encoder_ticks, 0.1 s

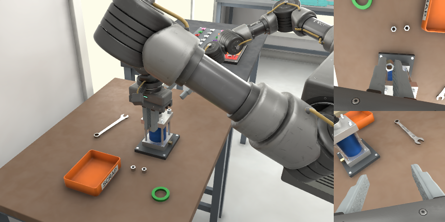R joints 98 35 -118 96 -7 16 -94, 616 -61 101, 22 83 -50, 97 -26 0, 70. L joints 127 27 -122 111 -66 25 87, 496 220 148, 1 0 -100, 99 12 1, 12. Torso joints 638. Base. Camera -3 776 658, 53 -67 -53, -78 -62 0
3163,2450,711,3136,1970,2224,976,70,3494,2357,657,3315,1303,2331,3040,12,638,0,0,2048

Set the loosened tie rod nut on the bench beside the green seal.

3162,2449,711,3136,1971,2224,975,70,3467,2388,620,3381,1342,2265,2752,0,639,0,0,2048
